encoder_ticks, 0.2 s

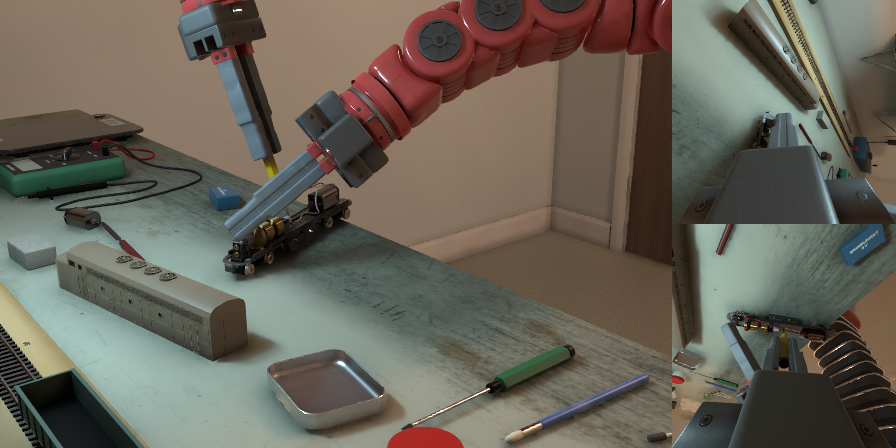R joints 63 24 -29 1 0 -32 55, 587 -254 949, -15 28 -95, -87 -50 -1, 10. L joints -28 9 -10 15 -48 -13 110, 654 -185 899, 79 -22 -57, 44 -45 78, 0. Torso joints 830. Camera 991 447 1140, -54 -78 -32, -82 58 -3
2762,2317,1722,2063,2044,1687,2670,10,1724,2150,1940,2215,1504,1905,3302,0,830

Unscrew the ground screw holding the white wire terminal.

2768,2317,1718,2062,2043,1687,2672,1,1725,2150,1939,2214,1506,1904,3301,0,830
